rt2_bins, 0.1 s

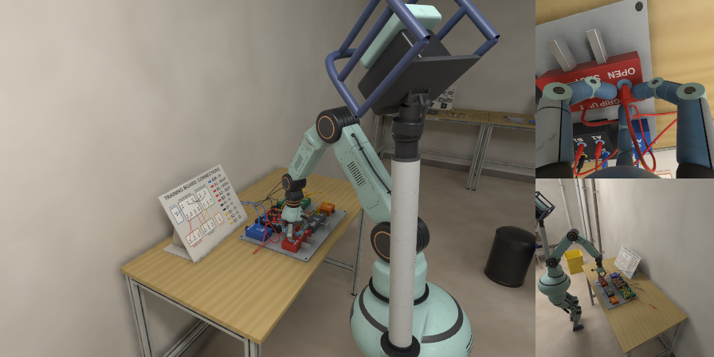R 417 -189 890, 1 0 -100, 67 75 1, 22, tips 0 -19 133, 16 9 133, -17 10 133. Base. Camera -136 878 1661, 49 -78 -39, -85 -53 0

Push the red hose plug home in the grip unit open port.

0 128 128 128 128 128 128 234 128 128 128 128 128 128 128 128 128 128 128 128
